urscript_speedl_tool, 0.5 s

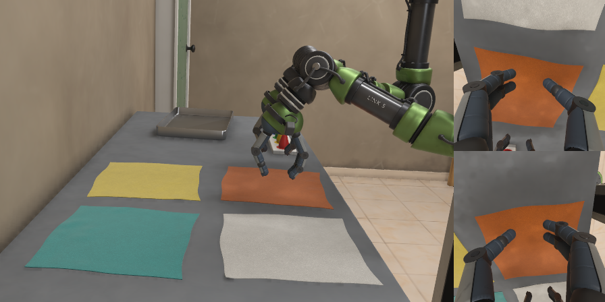R 147 324 1168, 1 100 0, 99 -1 -13, 44, tips 0 -31 146, 12 30 147, -12 30 147. L 133 322 971, 1 100 0, -100 1 1, 44, tips 0 31 145, 12 -30 147, -12 -29 147. Base. Camera 397, 1 28 96, 100 -5 0

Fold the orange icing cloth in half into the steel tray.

speedl(in_tool([0.004, -0.002, 0.073, 0.00, 0.00, -0.02]), a=5) # right
rq_move(166) # right
set_thumb([0.000, 0.000, 0.000]) # right
set_index([0.000, 0.000, 0.000]) # right
set_middle([0.000, 0.000, 0.000]) # right
speedl(in_tool([-0.005, 0.005, 0.074, 0.01, 0.00, 0.03]), a=5) # left
rq_move(166) # left
set_thumb([0.000, 0.000, 0.000]) # left
set_index([0.000, 0.000, 0.000]) # left
set_middle([0.000, 0.000, 0.000]) # left
set_base([0.000, 0.000, 0.000])
